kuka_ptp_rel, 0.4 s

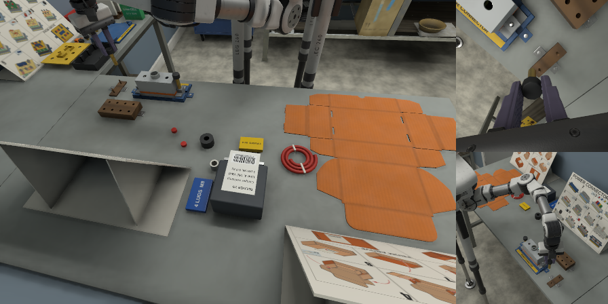R joints 36 111 91 80 70 93 7, 361 -563 156, 0 0 -100, 83 -55 0, 24. Torso joints 564. Base. Camera 996 -6 524, -57 -16 -81, -18 98 -7

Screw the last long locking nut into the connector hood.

PTP_REL {A1 -4.86, A2 0.74, A3 -1.50, A4 6.06, A5 -0.95, A6 -0.96, A7 -43.07}
GRIP(0.3)
